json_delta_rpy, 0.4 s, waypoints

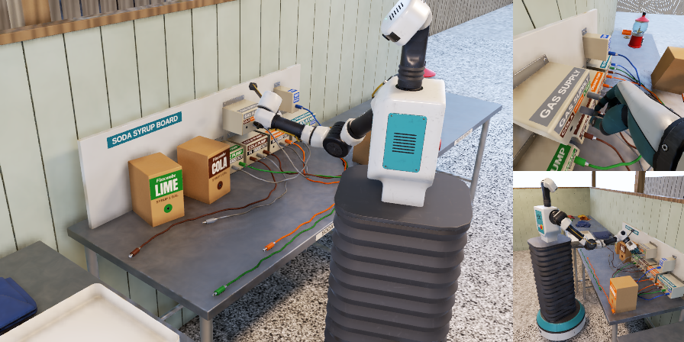R 543 -610 208, 52 -24 -82, -41 -91 0, 4, tips 15 33 124, 16 60 125, 7 42 71, -9 40 64, -21 39 57. Base. Camera -2 1452 1053, 24 -87 -44, -96 -27 1

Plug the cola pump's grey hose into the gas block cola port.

{"arm": {"position": {"x": -20.2, "y": 15.5, "z": 31.1}, "rotation": {"roll": -0.1, "pitch": 0.2, "yaw": 1.6}, "grip": 0.11, "thumb": {"thumb_x": 0.2, "thumb_y": -3.5, "thumb_z": 0.5}, "index": {"index_x": -0.8, "index_y": 5.7, "index_z": -0.5}, "middle": {"middle_x": 0.0, "middle_y": 0.5, "middle_z": 2.1}, "ring": {"ring_x": 0.0, "ring_y": -0.1, "ring_z": 2.6}, "little": {"little_x": 0.4, "little_y": -0.4, "little_z": 2.4}}, "base": {"forward": -0.1, "left": 0.1, "turn_left": 0.0}}
